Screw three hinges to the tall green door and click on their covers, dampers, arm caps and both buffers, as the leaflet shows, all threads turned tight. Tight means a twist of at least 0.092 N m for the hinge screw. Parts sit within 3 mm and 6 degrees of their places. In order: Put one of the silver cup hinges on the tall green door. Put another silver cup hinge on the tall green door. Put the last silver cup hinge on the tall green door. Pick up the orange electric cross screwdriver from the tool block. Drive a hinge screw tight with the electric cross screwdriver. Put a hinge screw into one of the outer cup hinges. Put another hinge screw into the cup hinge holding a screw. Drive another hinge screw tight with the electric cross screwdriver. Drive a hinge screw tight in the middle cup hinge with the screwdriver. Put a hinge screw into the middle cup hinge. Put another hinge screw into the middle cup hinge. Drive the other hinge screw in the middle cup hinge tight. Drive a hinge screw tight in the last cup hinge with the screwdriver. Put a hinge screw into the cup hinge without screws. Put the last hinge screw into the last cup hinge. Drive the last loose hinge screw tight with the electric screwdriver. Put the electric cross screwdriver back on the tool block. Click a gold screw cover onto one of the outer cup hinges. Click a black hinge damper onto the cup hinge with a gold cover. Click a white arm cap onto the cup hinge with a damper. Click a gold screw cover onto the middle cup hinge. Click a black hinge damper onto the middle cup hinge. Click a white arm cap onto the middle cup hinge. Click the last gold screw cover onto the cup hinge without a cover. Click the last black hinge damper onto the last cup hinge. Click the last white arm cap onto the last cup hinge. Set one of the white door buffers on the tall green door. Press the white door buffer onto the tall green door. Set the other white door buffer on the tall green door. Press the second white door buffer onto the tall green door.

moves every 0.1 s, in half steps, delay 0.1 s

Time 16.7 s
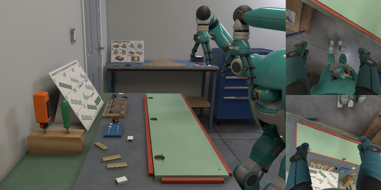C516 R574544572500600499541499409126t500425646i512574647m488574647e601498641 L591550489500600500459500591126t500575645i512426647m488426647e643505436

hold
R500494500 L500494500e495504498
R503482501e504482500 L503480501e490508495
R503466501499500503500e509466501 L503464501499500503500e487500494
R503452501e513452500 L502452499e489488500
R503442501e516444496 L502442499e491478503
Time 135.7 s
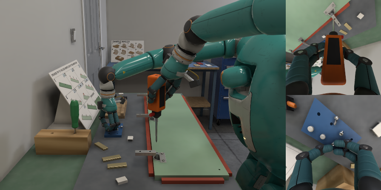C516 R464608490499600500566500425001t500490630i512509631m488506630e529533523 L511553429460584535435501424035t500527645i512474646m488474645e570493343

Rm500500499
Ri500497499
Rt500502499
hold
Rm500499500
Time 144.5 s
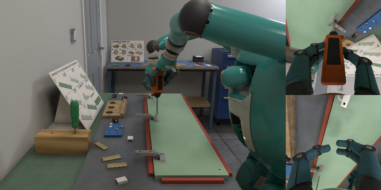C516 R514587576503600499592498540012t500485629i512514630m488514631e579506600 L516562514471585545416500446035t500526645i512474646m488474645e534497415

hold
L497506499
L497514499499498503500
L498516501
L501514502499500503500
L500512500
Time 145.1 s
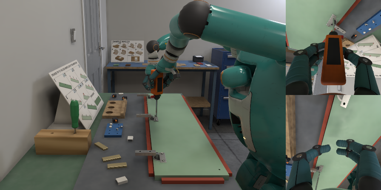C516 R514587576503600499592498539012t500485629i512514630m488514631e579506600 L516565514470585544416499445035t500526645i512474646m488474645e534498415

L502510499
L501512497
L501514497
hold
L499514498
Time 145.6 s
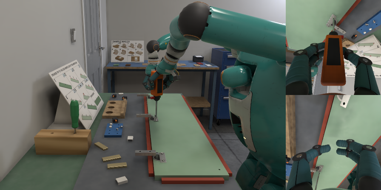C516 R514587576503600499592498539012t500485629i512514630m488514631e579506600 L516566514469584545416498445035t500526645i512474646m488474645e534499416

hold
L500514500
L502514499i500526491m500524492
L501514497
hold
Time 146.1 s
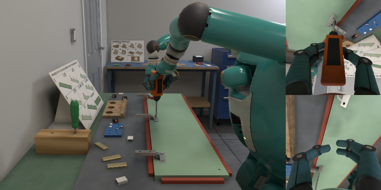C516 R514587576503600499592498539012t500485629i512514630m488514631e579506600 L516566515469584545416498445035t500526645i512474646m488474645e534499416

L499514498
hold
hold
L501514497
hold
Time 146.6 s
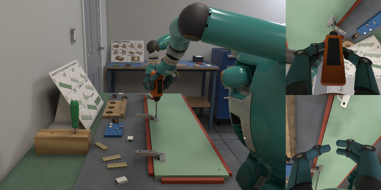C516 R514587576503600499592498539012t500485629i512514630m488514631e579506600 L516567514469584545416498445035t500526645i512474646m488474645e534499416

L499514498
hold
hold
L502514499
hold
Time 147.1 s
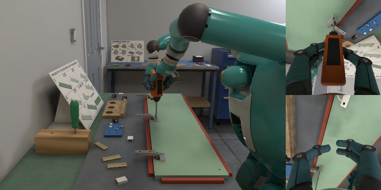C516 R514587576503600499592498539012t500485629i512514630m488514631e579506600 L516567514469584545416498445035t500526645i512474646m488474645e533499416

L501514497
hold
hold
L499514498
hold
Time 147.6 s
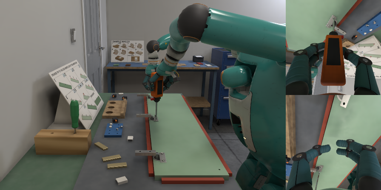C516 R514587576503600499592498539012t500485629i512514630m488514631e579506600 L516567514469584545416498445035t500526645i512474646m488474645e533500416

hold
hold
L499514498
hold
hold
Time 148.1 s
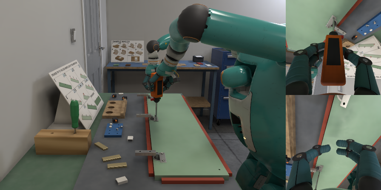C516 R514587576503600499592498539012t500485629i512514630m488514631e579506600 L516568515469584545416498445035t500526645i512474646m488474645e533500416

L502514499
hold
hold
L501514497
hold
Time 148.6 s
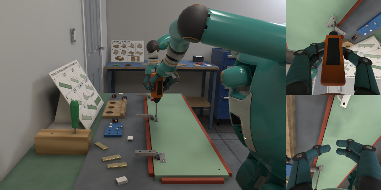C516 R514587576503600499592498539012t500485629i512514630m488514631e579506600 L516568515469584544417498445035t500526645i512473646m488474645e533500416

hold
hold
hold
hold
hold
R498500511 L502508499
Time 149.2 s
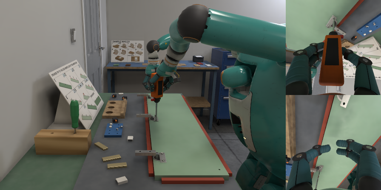C516 R514587576503600499592498539012t500485629i512514630m488514631e579506600 L516568514468584544417499444035t500525645i512472646m488473646e533500416

R497500527 L502502499
R497500539 L500500500498498501500e502490506
R499500545 L500496500498492501500e503488509
R499500539 L502490499498494501500e505490507
R498500530 L500482500500496500500e506486504
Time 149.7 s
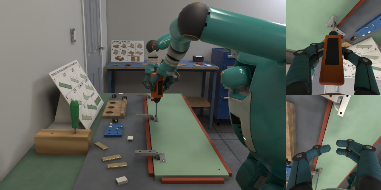C516 R513587583503600499592498540012t500485629i512514630m488514631e581506601 L516568514467584542420498440035t500525645i512472646m488473646e534499417

L500466500
R501504504 L501462504
L499468532498508501500
L499484560498512501500
L502502557501512502500
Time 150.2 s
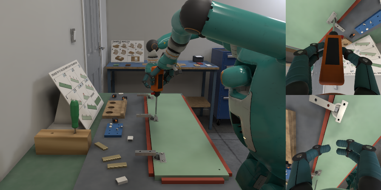C516 R513587587502600499592498540012t500485629i512514630m488514631e582506601 L516560517467584542420498440035t500525645i512473646m488473646e535495419

L500512536501508502500
L499510513
hold
hold
hold
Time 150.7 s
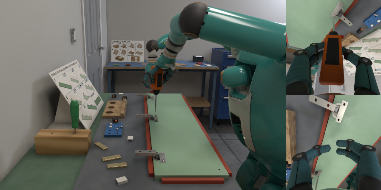C516 R513587587503600499592498540012t500485629i512514630m488514631e582506601 L516562526469584543416497445035t500525645i512473646m488473646e536498427

L499508498503500497500
L499516496505500496500
L499518496503500497500
L499514498
L500512500
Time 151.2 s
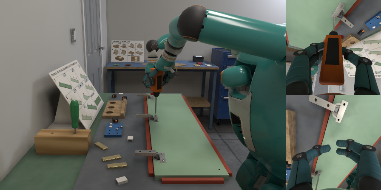C516 R513587587503600499592498539012t500485629i512514630m488514631e582506601 L516565525470584545416500445035t500525645i512473646m488473646e535500425

L500512500i500528490m500526491
L501512497
L501514497
hold
L500514500
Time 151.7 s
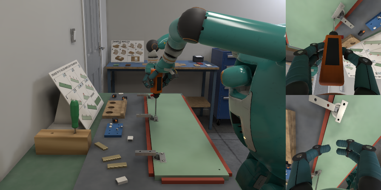C516 R513587587503600499592498540012t500485629i512514630m488514631e582506601 L516566525470584546416500445035t500525645i512473646m488473646e535501425

hold
L502514499
L501514497
hold
L500514500
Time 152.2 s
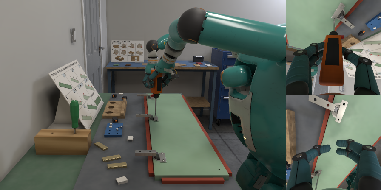C516 R513587587503600499592498539012t500485629i512514630m488514631e582506601 L516567525470584546416500445035t500525645i512473646m488473646e535502425

L500514500
hold
L501514497
hold
hold
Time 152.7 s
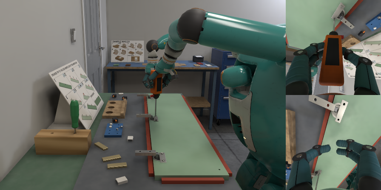C516 R513587587503600499592498539012t500485629i512514630m488514631e582506601 L516567526470584546416500445035t500525645i512473646m488473646e535502425

L500514500
hold
hold
L501514497
hold
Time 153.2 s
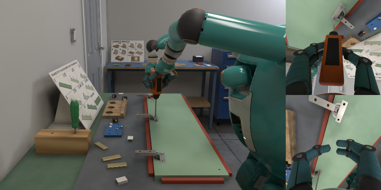C516 R513587587503600499592498539012t500485629i512514630m488514631e582506601 L515567526470584546416500445035t500525645i512473646m488473646e535502425

hold
L500514500
hold
hold
hold
